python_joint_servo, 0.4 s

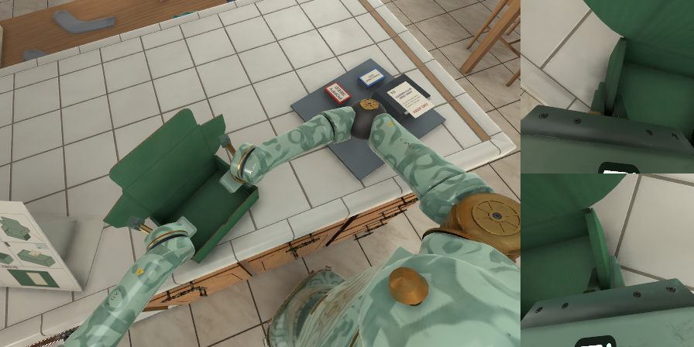R joints 81 27 -82 102 85 -102 102, 543 -81 944, 42 4 -91, 7 -100 -1, 10. L joints 99 37 -101 112 89 -92 112, 522 148 961, 42 4 -91, 7 -100 -1, 9. Torso joints 321. Base. Camera 236 65 1648, 33 -27 -91, -71 -71 -5
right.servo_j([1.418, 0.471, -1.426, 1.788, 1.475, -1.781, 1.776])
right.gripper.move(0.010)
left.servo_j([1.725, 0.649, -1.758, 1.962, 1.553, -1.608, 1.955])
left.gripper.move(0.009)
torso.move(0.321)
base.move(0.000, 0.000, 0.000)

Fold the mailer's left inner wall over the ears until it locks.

right.servo_j([1.415, 0.471, -1.433, 1.787, 1.464, -1.785, 1.781])
right.gripper.move(0.008)
left.servo_j([1.712, 0.656, -1.753, 1.959, 1.539, -1.588, 1.945])
left.gripper.move(0.007)
